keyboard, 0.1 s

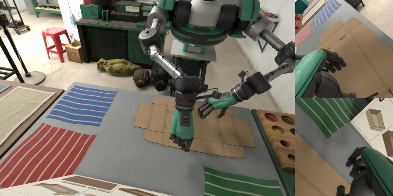R 153 507 371, -2 97 25, 0 25 -97, 28, tips 16 17 107, 16 77 108, 6 44 75, -10 40 67, -21 39 60. L 304 504 502, -1 100 -1, 98 1 -18, 62, tips 15 -8 124, 21 -86 126, 4 -85 125, -12 -86 122, -27 -88 110. Base. Camera 1357, 3 65 76, 100 -5 0

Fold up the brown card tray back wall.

R> f5 L> f4
